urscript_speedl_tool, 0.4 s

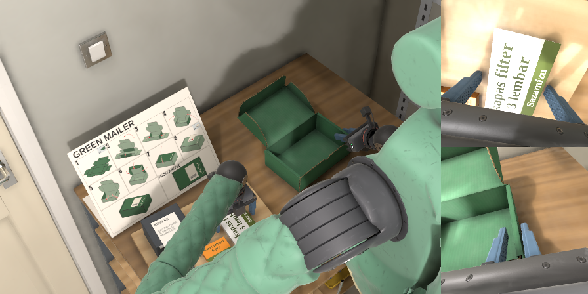R 300 1451 1297, -52 56 64, 78 0 63, 24. L -57 1478 998, -1 100 0, 87 1 49, 110. Base. Camera 1515, -5 75 66, 100 7 0

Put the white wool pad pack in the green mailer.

speedl(in_tool([0.000, 0.000, 0.000, 0.00, 0.00, 0.00]), a=5) # right
rq_move(198) # right
speedl(in_tool([0.001, 0.001, 0.001, 0.00, 0.00, 0.00]), a=5) # left
rq_move(65) # left
set_base([0.000, 0.000, 0.000])
